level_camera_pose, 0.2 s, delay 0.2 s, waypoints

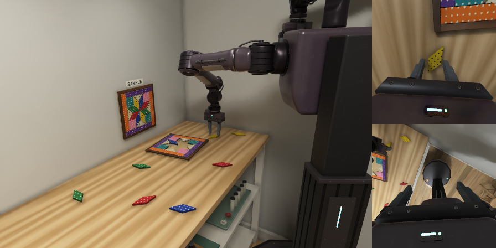R 480 56 1084, 0 100 0, 100 0 -7, 110. L 146 495 1250, 0 100 0, -81 0 59, 45. Base. Camera 528, -1 33 94, 100 4 0
R620514521500600500600500493110 L537624563500600500419500559045 B500500500

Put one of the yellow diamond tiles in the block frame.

L537627564500600500419500559045
